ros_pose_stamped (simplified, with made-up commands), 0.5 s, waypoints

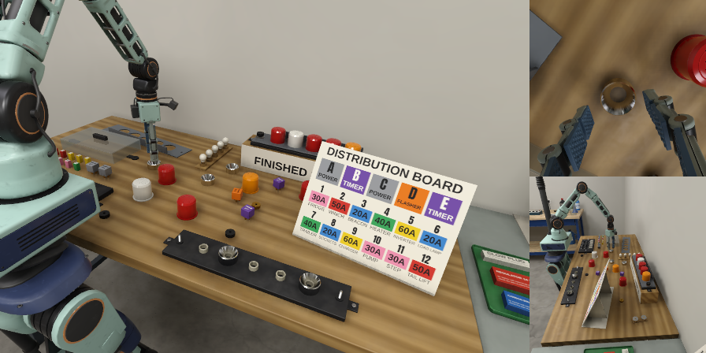R 494 86 63, -1 0 -100, -66 -75 1, 62. Base. Camera -302 -611 558, 82 29 -49, 37 -93 8
pose: {position: {x: 0.4940, y: 0.0860, z: 0.0627}, orientation: {x: 0.936, y: -0.353, z: -0.006, w: 0.002}}
gripper: {position: 0.0620}
base: {forward: 0.0000, left: 0.0000, turn_left: 0.000}

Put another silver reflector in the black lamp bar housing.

pose: {position: {x: 0.4947, y: 0.0841, z: 0.0265}, orientation: {x: 0.936, y: -0.353, z: -0.006, w: 0.002}}
base: {forward: 0.0000, left: -0.0001, turn_left: 0.000}
